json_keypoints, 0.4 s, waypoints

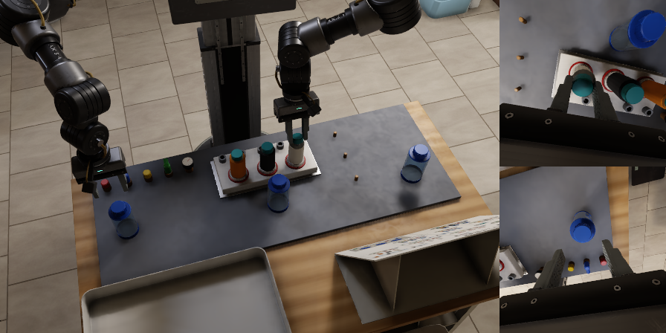R 587 -377 209, 0 0 -100, 11 -99 0, 59. L 467 113 154, 24 2 -97, 10 -99 0, 31. Base. Camera 1305 -131 1200, -59 8 -81, 16 99 -3
{"right": {"points": [587.6, -376.8, 329.5, 583.2, -337.7, 209.4, 591.6, -416.0, 209.5]}, "left": {"points": [437.7, 110.1, 270.9, 469.4, 87.5, 154.6, 464.2, 138.1, 154.4]}, "base": [0.0, 0.0, 0.000]}

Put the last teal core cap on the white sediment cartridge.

{"right": {"points": [587.8, -376.6, 329.3, 583.4, -337.6, 209.3, 591.8, -415.8, 209.3]}, "left": {"points": [447.7, 110.6, 270.0, 470.4, 102.7, 152.0, 468.3, 122.6, 151.9]}}
